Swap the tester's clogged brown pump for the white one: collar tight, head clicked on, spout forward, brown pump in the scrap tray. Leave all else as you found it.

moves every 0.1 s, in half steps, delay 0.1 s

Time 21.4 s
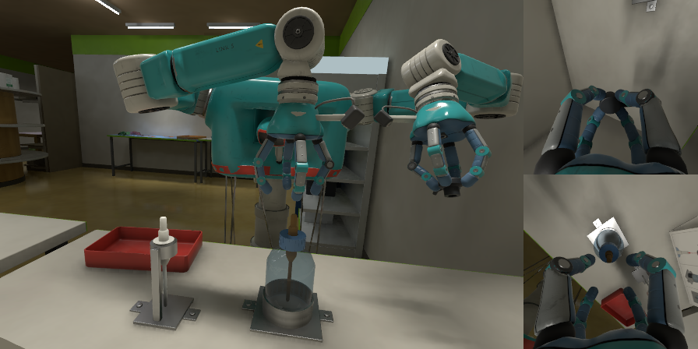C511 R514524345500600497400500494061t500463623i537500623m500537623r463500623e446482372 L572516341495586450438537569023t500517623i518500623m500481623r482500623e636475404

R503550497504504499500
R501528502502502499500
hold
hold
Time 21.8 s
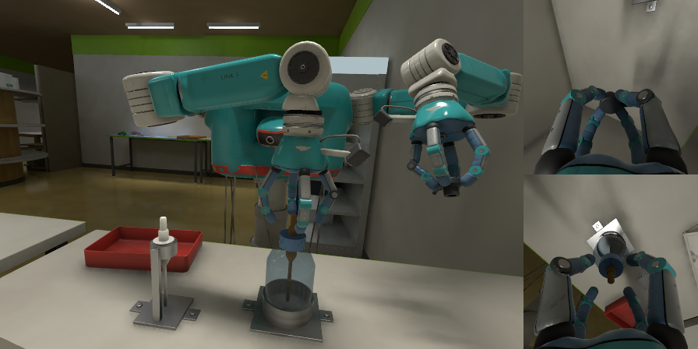C511 R516533344500600500400500497061t500463623i537500623m500537623r463500623e450488373 L572516341495586450438537569023t500517623i518500623m500481623r482500623e636475404

hold
hold
hold
R499514503500506500500e496502501
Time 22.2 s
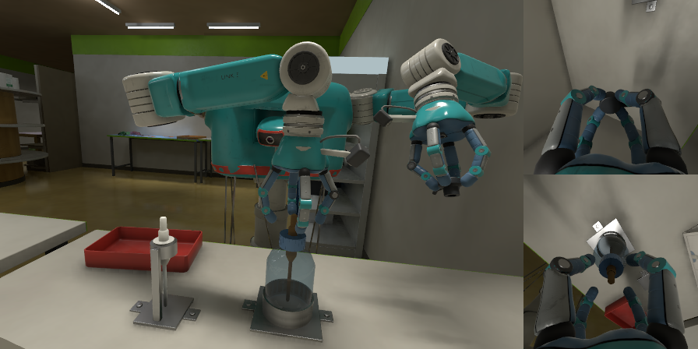C511 R516533344500600500400500497061t500463623i537500623m500537623r463500623e450488373 L572516341495586450438537569023t500517623i518500623m500481623r482500623e636474404

R497530503500510500500t500504500i496500500m500496500r504500500
R495538504500512500500t500512500i488500500m500488500r512500500 Li480499489r520499489
R498536505500510500500t500512500i488500500m500488500r512500500 Li480499489r520499489
R499520503498506501500t500504500i497500500m500497500r503500500 Li480499489r520499489
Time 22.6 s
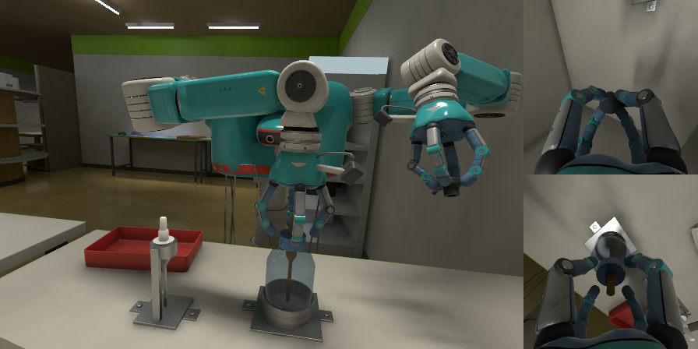C511 R515540344500600500400500504047t500470623i531500623m500531623r470500623e449491374 L572516341495586450438537569023t500517623i518500623m500481623r482500623e636474404

Rt500510496i486500495m500486495r514500495 Li480499489r520499489
Rt500518492i474500488m500474488r525500488 Li480499489r520499489
Rt500526487i465500480m500465480r534500480 Li480499489r520499489
Rt500525486i466500479m500466479r534500479 Li480498489r520498489
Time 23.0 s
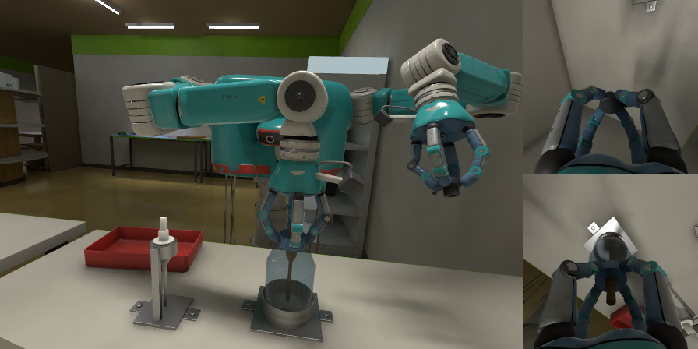C511 R515542344500600500400500505036t500476622i525500622m500524622r476500622e449492374 L572516341495586450438537569023t500517623i518500623m500481623r482500623e636474404

Rt500524487i468500481m500468481r533500481 Li480498489r520498489
Rt500523488i469500482m500469482r531500482 Li480498489r520498489
Rt500522489i470500483m500470483r530500483 Li480498489r520498489
Li480498489r520498489
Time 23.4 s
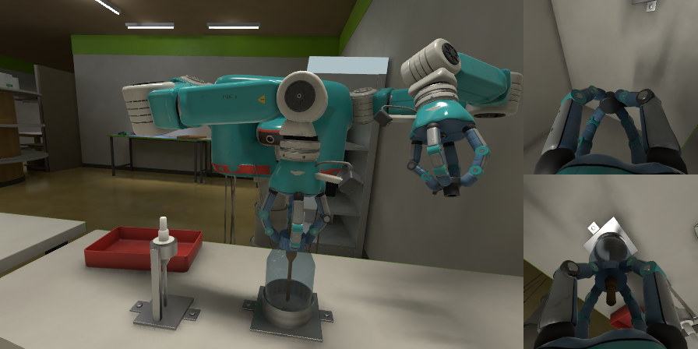C511 R515542344500600500400500505035t500476622i524500622m500524622r476500622e449492374 L572516341495586450438537569023t500517623i518500623m500481623r482500623e636474404

Rt500521489i471500484m500471484r529500484 Li480498489r520498489
Li480498489r520498489
Li480498489r520498489
Li480498489r520498489
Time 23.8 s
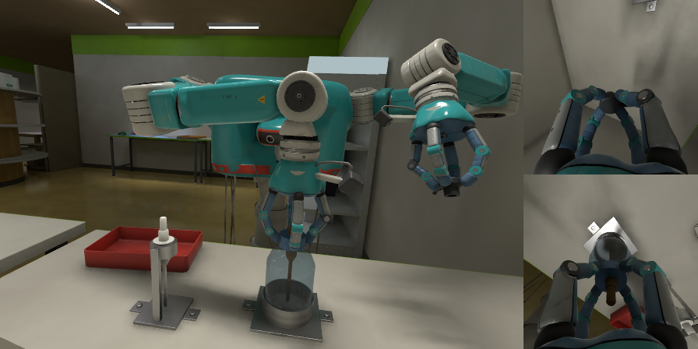C511 R515542344500600500400500505035t500476622i524500622m500524622r476500622e449492374 L572516341495586450438537569023t500517623i518500623m500481623r482500623e636474404

Li480498489r520498489
R499496503500496500500 Li480498489r520498489
R499498503500490500500 Li480498489r520498489
R499498503500474500500 Li480498489m501522488r520498489
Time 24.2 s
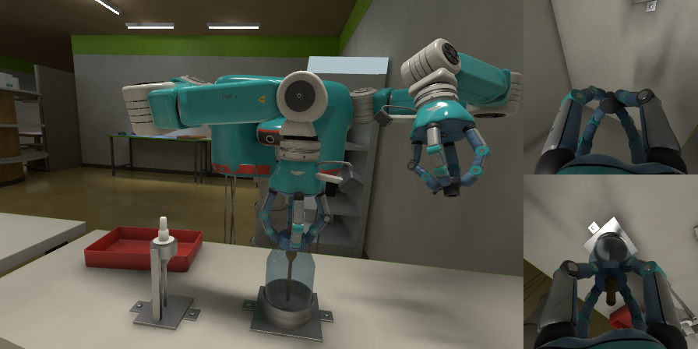C511 R515542344500600500400500503035t500476622i524500622m500524622r476500622e449492374 L572516341495586450438537569023t500517623i518500623m500481623r482500623e636474404

R499498503500452500500 Li480498489m501522488r520498489
R499498503500428500500 Li480498489m501522488r520498489
R499496503500408500500 Li480498489m501521488r520498489
R499496503500396500500 Li480498489m501521489r520498489
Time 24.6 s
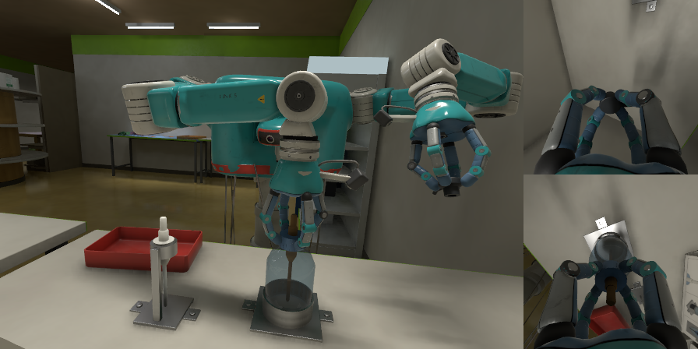C511 R515542344500600500407500463035t500476622i524500622m500524622r476500622e449492374 L572516341495586450438537569023t500517623i518500623m500481623r482500623e636474404

R499498503500392500500e499484496 Li480498489m501521489r520498489
R499498503500390500500 Li480498489m501521489r520498489
R499496503500390500500 Li480498489m501522489r520498489
R499496503500392500500 Li480498489m501521489r520498489
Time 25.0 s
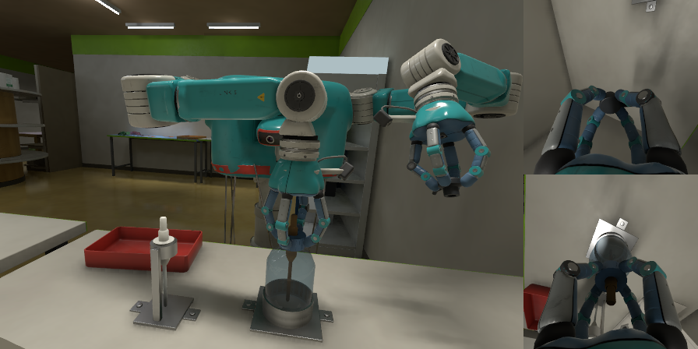C511 R515542344500600500462500408035t500476622i524500622m500524622r476500622e448489373 L572516341495586450438537569023t500517623i518500623m500481622r482500623e636474404

R499498503500392500500 Li480498489m501522489r520498489
R499498503500390500500 Li480498489m501522489r520498489
R500496504500390500500 Li480498489m501522489r520498489
R501496504500390500500e504490499 Li480498489m501522489r520498489
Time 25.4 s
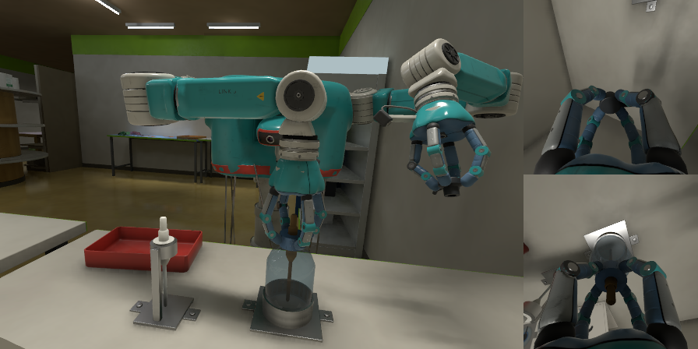C511 R515541344500600500540500408035t500476622i524500622m500524622r476500622e448488373 L572516341495586450438537569023t500517623i518500623m500481623r482500623e636474404

R501498504500390500500 Lt500487493i480498489m501521488r520498489
R500498504500390500500 Li480498489m501521488r520498489
R500496504500388500500 Lt500487494i480498489m501521489r520498489
R500496504500390500500 Li480498489m501521489r520498489
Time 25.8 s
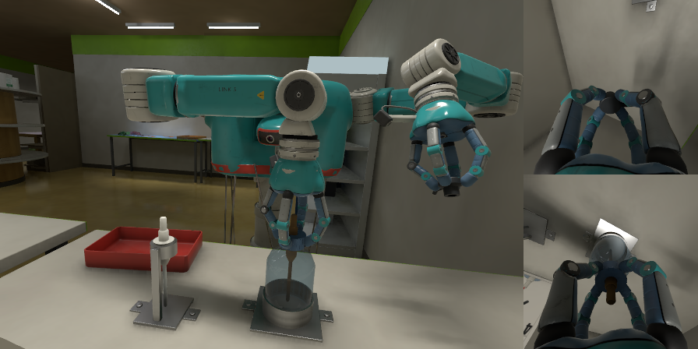C511 R515541344500600500594500465035t500476622i524500622m500524622r476500622e448487373 L572516341495586450438537569023t500517623i518500623m500481622r482500623e636474404

R500498504500390500500e504492499 Li480498489m501521489r520498489
R500498504500390500500 Lt500486493i480498489m501521489r520498489
R500496504500390500500 Li480497489m501521489r520497489
R500498504500390500500 Lt500487493i481497489m501521489r520497489
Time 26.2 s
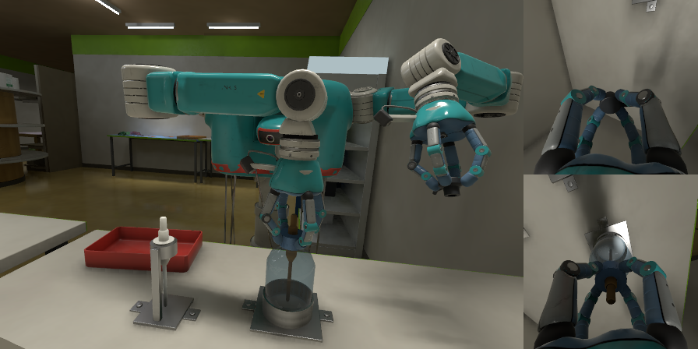C511 R515541344500600500590500544035t500476622i524500622m500524622r476500622e448485373 L572516341495586450438537569023t500517623i518500623m500481623r482500623e636474404

R500498504500390500500 Li481497489m501521489r519497489
R500496504500392500500e497488499 Li481497489m501520489r519497489
R500498504500390500500 Li481497489m501521489r520497489
R500498504500390500500 Lt500486493i480497489m501522488r520497489
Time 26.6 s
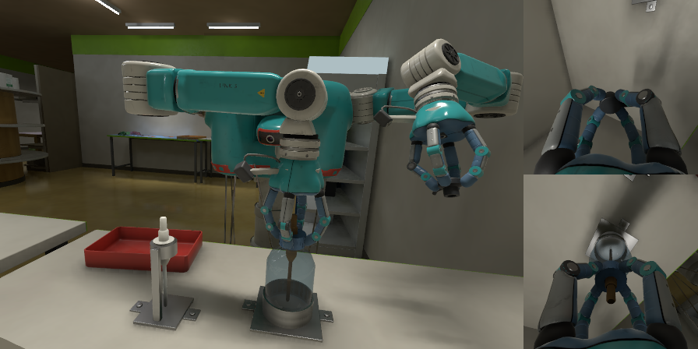C511 R515541344500600500531500595035t500476622i524500622m500524622r476500622e448484373 L572516341495586450438536569023t500517623i518500622m500481622r481500622e636474404

R500496504500390500500 Li479497488m501522488r521497488
R500498504500390500500 Li479497488m501522488r521497488
R500498504500388500500 Li479497488m501522488r521497488
R500498504500398500500 Li479497489m501522488r521497488
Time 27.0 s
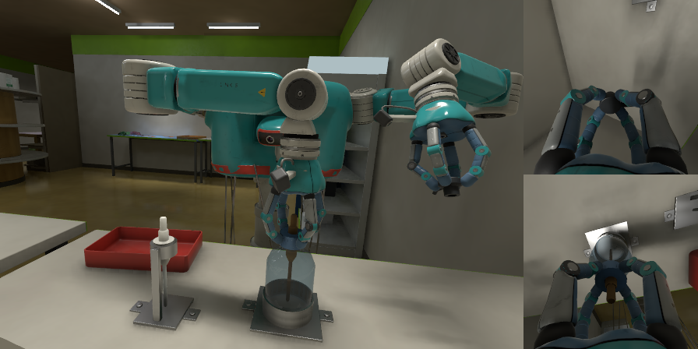C511 R515541344500600500453500588035t500476622i524500622m500524622r476500622e448484373 L572516341495586450438537569023t500517623i518500622m500481622r482500622e636474404

R500498504500416500500e498494501 Li479497489m501522488r521497488
R499498503500446500500t500511496i484500494m500484494r516500494 Li479497488m501522488r521497488
Rt500499500i499500500m500499500r501500500 Li479497488m501522488r521497488
R499498503500498500500t500499500i501500500m500501500r499500500 Li479497488m501522488r521497488
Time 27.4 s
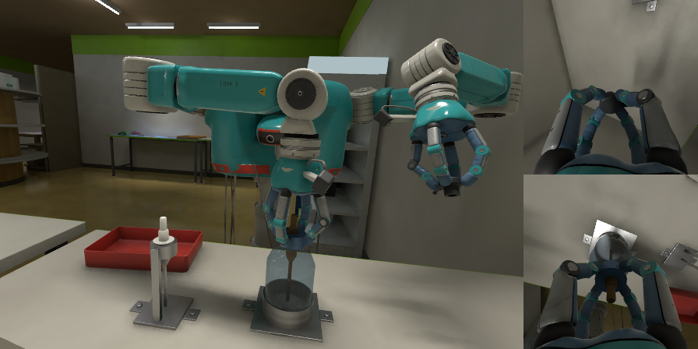C511 R515541344500600500415500553036t500476622i525500622m500525622r476500622e448483373 L572516341495586450438537569023t500517623i518500622m500481622r482500622e636474404

R499498503500506500500t500498500i502500500m500502500r498500500 Li479497489m501522488r521497489
R499498503500522500500t500497500i503500500m500503500r497500500 Li479497489m501522488r521497489
R499498503500544500500 Li479497488m501522488r521497488
R501498502500566500500 Li479497488m501522488r521497488
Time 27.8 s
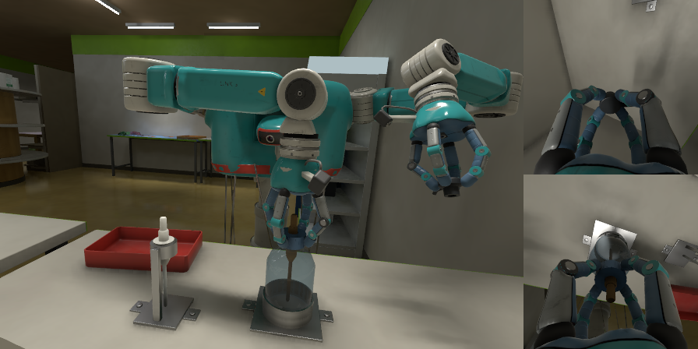C511 R515541345500600500422500562042t500472623i528500623m500527623r473500623e448483373 L572516341495586450438537569023t500517623i518500622m500481622r482500622e636474404

R501498502500586500500 Li479497489m501522488r521497489
R501496502500598500500t500499500i501500500m500502500r498500500 Li479497489m501522488r521497489
R501496502498604501500t500498500i502500500r498500500e500498500 Li479497489m501522488r521497488
R501496502498604501500m500502500r498500500 Li479497489m501522488r521497488
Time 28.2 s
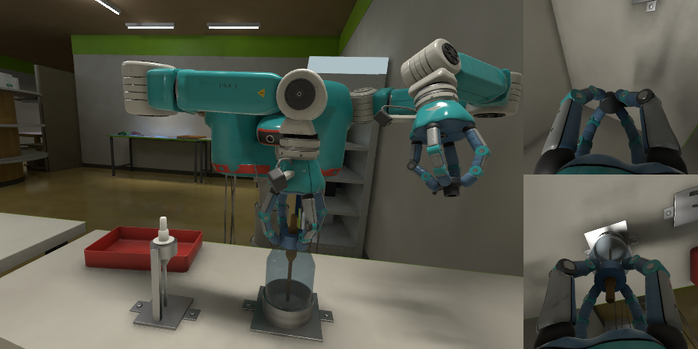C511 R515541345500600500475500597045t500471623i529500623m500529623r471500623e448484373 L572516341495586450438537569023t500517623i518500622m500481622r482500622e636474404

R499496503500602500500 Li479497489m501522488r521497489
R499498503500604500500r499500500 Li479497489m501522488r521497489
R500498500500604500500 Li479497489m501522488r521497489
R501498502500602500500e500500500 Li479497489m501522488r521497488
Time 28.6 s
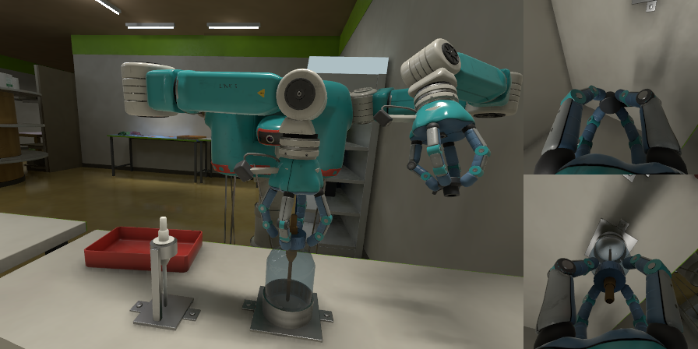C511 R515541345500600500549500587048t500469623i531500623m500531623r469500623e448485373 L572516341495586450438537569023t500517623i518500622m500481622r482500622e636474404

R501496502500604500500 Li480497489m501522488r521497488
R501496502500604500500 Li480497489m501522488r521497489
R501498502500604500500 Li479497489m501522488r521497489
R499498503500602500500 Li479497488m501522487r521497488
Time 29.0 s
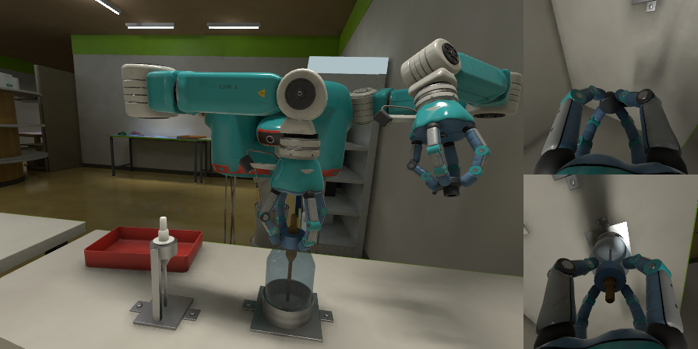C511 R515541345500600500596500529048t500469623i531500623m500531623r469500623e448485373 L572516341495586450438537569023t500517623i518500622m500481622r482500622e636474404

R499496503500602500500e500500500 Li479497488m501522487r521497488
R499498503500604500500 Li479497488m501522487r521497488
R500498500500604500500 Li479497488m501522488r521497488
R501498502500594500500 Li479497488m501522488r521497488
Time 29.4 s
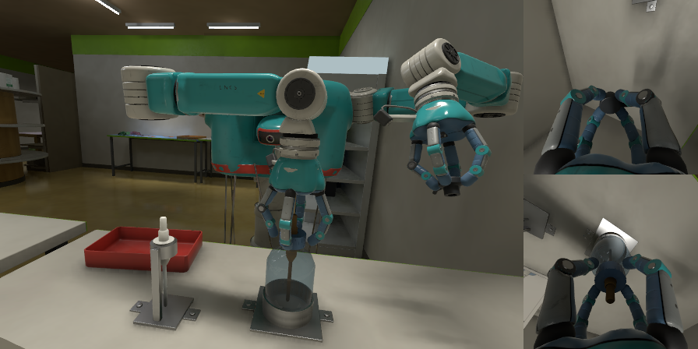C511 R515541345500600500589500455048t500469623i531500623m500531623r469500623e448486373 L572516341495586450438537569023t500517623i518500622m500481622r482500622e636474404

R501496502500578500500 Li479497488m501523488r521497488
R499496503500556500500t500504500i496500500m500496500r504500500 Li479497488m501523488r521497488
R499496503500534500500 Li479497488m501523488r521497488
R498498501500516500500t500504500i496500500r504500500 Li479497488m501523487r521497488
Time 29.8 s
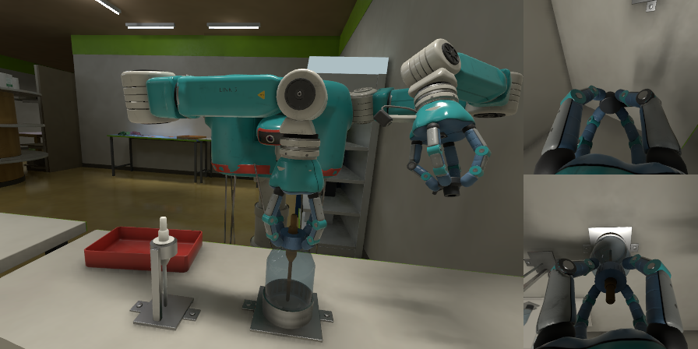C511 R515541345500600500556500417045t500471623i529500623m500529623r471500623e448488373 L572516341495586450438537569023t500517623i518500622m500481622r482500622e636474404

R500498500500508500500t500504500i496500500m500496500r504500500 Li479497488m501523487r521497488
Rt500504500i496500500m500496500r504500500 Li479497488m501523487r521497488
R499496503498498501500t500499500i499500500m500499500r501500500 Li479497488m501523487r521497488
Rt500510496i484500494m500484494r516500494 Li479497488m501523487r521497488
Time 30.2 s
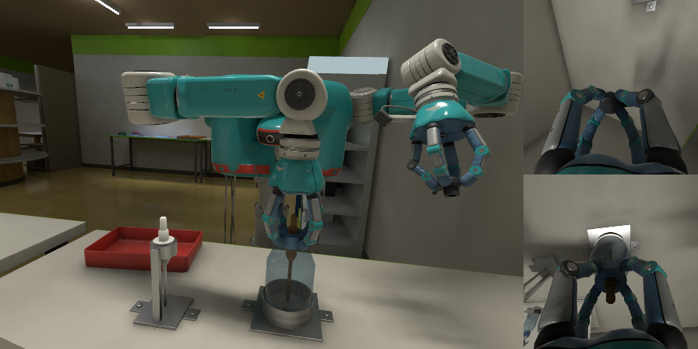C511 R515541345500600500551500414039t500474623i526500623m500526623r474500623e448488373 L572516341495586450438537569023t500517623i518500622m500481622r482500622e636474404

R501498502500498500500t500521490i471500484m500471484r530500484 Li479497488m501523487r521497488
Rt500522488i469500481m500468481r532500481 Li479497488m501523487r521497488
Rt500515493i478500489m500478489r522500489 Li479497488m501523487r521497488
Rt500513494i480500490m500479490r521500490 Li479497488m501523487r521497488
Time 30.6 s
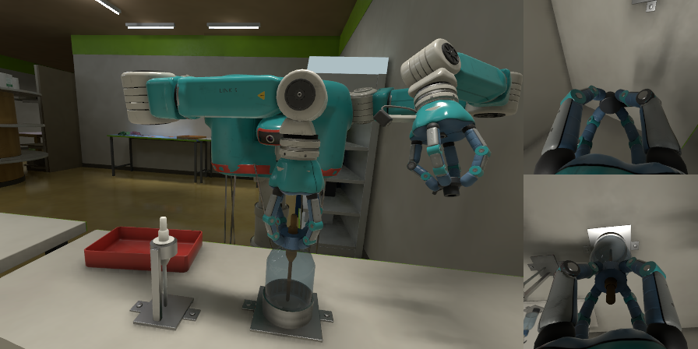C511 R515541345500600500552500415035t500477622i524500622m500524622r476500622e448488373 L572516341495586450438537569023t500517623i518500622m500481622r482500622e636474404

Ri480500491m500480491 Li479497488m501523487r521497488
Rr520500491 Li479497488m501523487r521497488
R501494502 Li479497488m501523487r521497488
Li479497488m501523487r521497488
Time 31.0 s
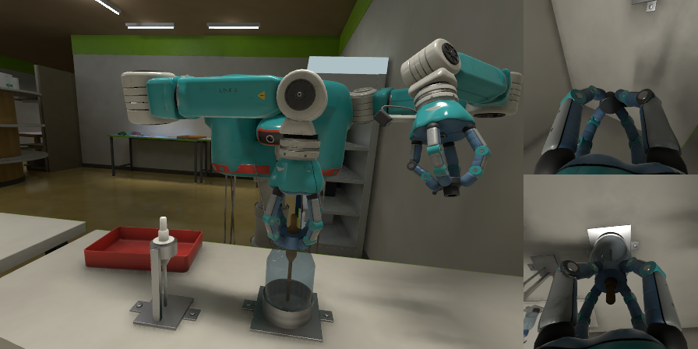C511 R515541344500600500552500415035t500476622i524500622m500525622r476500622e448488373 L572516341495586450438537569023t500517623i518500622m500481622r482500622e636474404

Li479497488m502523487r521497488
Li479497488m502523487r521497488
Li479497488m502523487r521497488
R501494504500496500500 Li479497488m502523487r521497488
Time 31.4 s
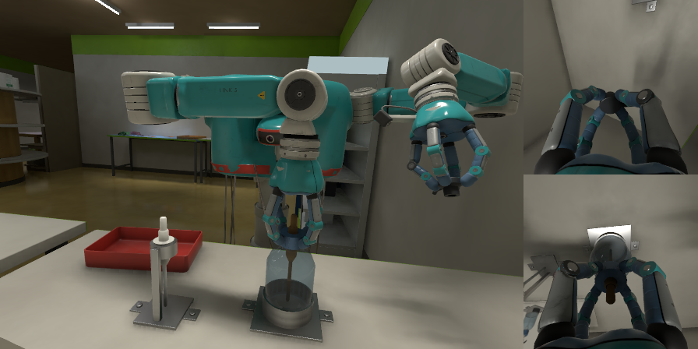C511 R515541344500600500552500415035t500476622i524500622m500525622r476500622e448488373 L572516341495586450438537569023t500517623i518500622m500481622r482500622e636474404

R501494504500474500500 Li479497488m502523487r521497488
R501494502500448500500e497488499 Li479497488m502523487r521497488
R501494502500420500500t500515493i478500489m500477489r523500488 Li479497488m502523487r521497488
R501494504500402500500t500516493i476500488m500476488r524500488 Li479497488m502523487r521497488
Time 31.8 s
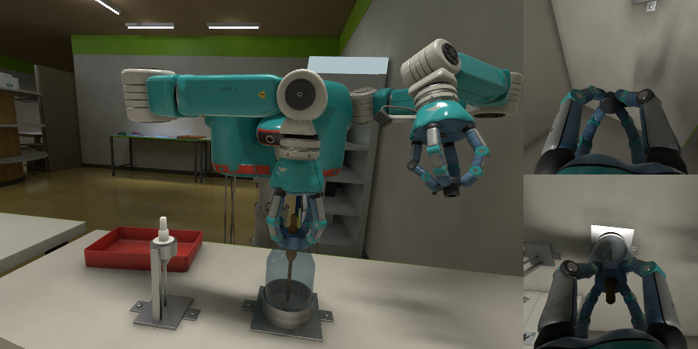C511 R515541344500600500573500431035t500476622i524500622m500525622r476500622e448487373 L572516341495586450438537569023t500517623i518500622m500481622r482500622e636474404

R501494504500394500500 Li479497488m502523487r521497488
R501494504500394500500t500518491i474500486m500474486r527500485 Li479497488m502523487r521497488
R501494504500392500500t500519491i473500485m500473485r528500484 Li479497488m502523487r521497488
R501494504500392500500e500492500 Li479497488m502523487r521497488
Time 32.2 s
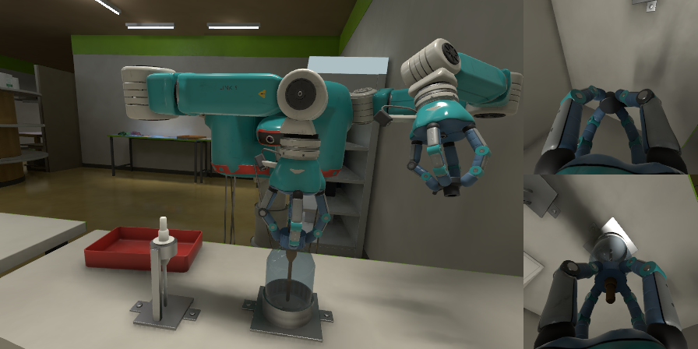C511 R515541344500600500600500501035t500476622i524500622m500524622r476500622e448486373 L572516340495586450438537569023t500517623i518500622m500481622r482500622e636474404

R501494504500392500500 Li479497488m502523487r521497488
R501494504500392500500 Li479497488m502523487r521497488
R501494504500394500500 Li479497488m502523487r521497488
R501494504500392500500e500492500 Li479497488m502523487r521497488
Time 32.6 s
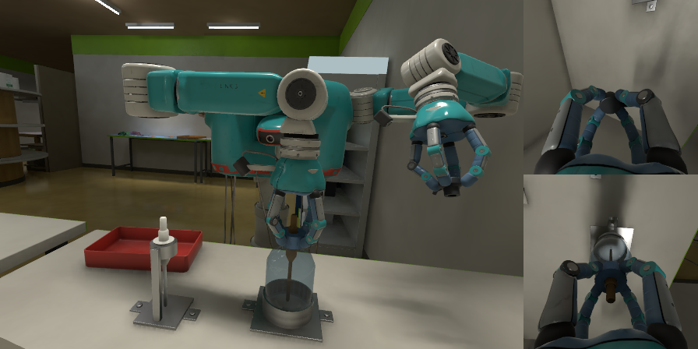C511 R515541344500600500569500572035t500476622i524500622m500524622r476500622e448485373 L572516340495586450438537569023t500517623i518500622m500481622r482500622e636474404

R500494504500392500500 Li479497488m502523487r521497488
R500494504500392500500 Li479497488m502523487r521497488
R500494504502392499500 Li479497488m502523487r521497488
R500494504502392499500 Li479497488m502523487r521497488
